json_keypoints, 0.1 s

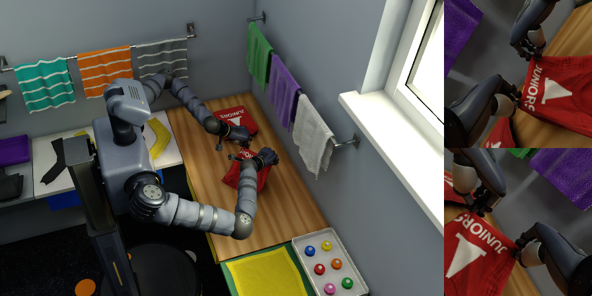R 633 59 917, 38 21 -90, 70 57 43, 1, tips 17 39 124, 20 56 126, 6 55 127, -13 47 122, -28 49 109. L 568 179 918, 28 15 -95, -93 30 -23, 0, tips 13 -48 121, 23 -55 126, 2 -47 124, -13 -47 122, -28 -49 110. Base. Camera 30 -1132 2397, 21 65 -73, 95 -32 -1
{"right": {"points": [586.9, 34.4, 1025.0, 625.2, 53.3, 912.3, 640.3, 65.4, 921.5], "thumb": [17.3, 38.8, 124.1], "index": [19.6, 55.9, 126.1], "middle": [6.3, 54.6, 126.7], "ring": [-12.8, 47.4, 121.9], "little": [-27.8, 49.2, 109.4]}, "left": {"points": [534.3, 160.8, 1031.8, 559.0, 182.4, 915.9, 577.5, 176.3, 920.5], "thumb": [12.8, -48.3, 121.2], "index": [22.5, -55.1, 126.4], "middle": [2.3, -47.5, 123.7], "ring": [-12.7, -46.9, 122.0], "little": [-27.7, -49.0, 109.6]}, "base": [0.0, 0.0, 0.000]}

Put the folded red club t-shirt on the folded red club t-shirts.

{"right": {"points": [605.2, 55.7, 1024.0, 645.3, 81.6, 913.4, 658.3, 93.5, 922.8], "thumb": [20.3, 77.3, 102.2], "index": [19.4, 32.5, 114.7], "middle": [5.1, 39.7, 118.8], "ring": [-12.7, 47.7, 121.8], "little": [-27.7, 49.2, 109.4]}, "left": {"points": [544.2, 178.1, 1032.8, 567.9, 203.7, 917.5, 586.8, 199.1, 922.1], "thumb": [20.0, -77.0, 103.6], "index": [18.9, -30.5, 114.7], "middle": [4.9, -40.5, 119.5], "little": [-27.6, -49.5, 109.6]}}
